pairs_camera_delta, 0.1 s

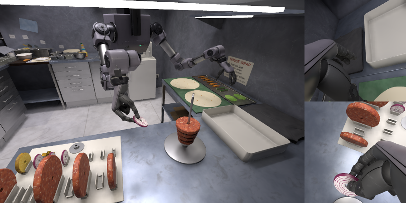R -65 61 543, 72 68 13, -70 69 19, 3, tips 15 38 124, 21 57 125, 5 56 125, -12 42 56, -28 40 51. L 522 -146 1034, -1 87 50, -63 -39 67, 96, tips 15 12 123, 26 -105 124, 5 -106 125, -16 -106 122, -40 -102 103. Base. Camera 590, 1 -87 -50

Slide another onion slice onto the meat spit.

R: position x=+47 y=-26 z=+2 rotation rx=+3.6 ry=+2.0 rz=-9.4 grip=-3 thumb thumb_x=+2 thumb_y=+14 thumb_z=-5 index index_x=-1 index_y=-7 index_z=-2 middle middle_x=+0 middle_y=-7 middle_z=-3 ring ring_x=+0 ring_y=+0 ring_z=+0 little little_x=+0 little_y=+0 little_z=+0 | L: position x=+0 y=+0 z=+0
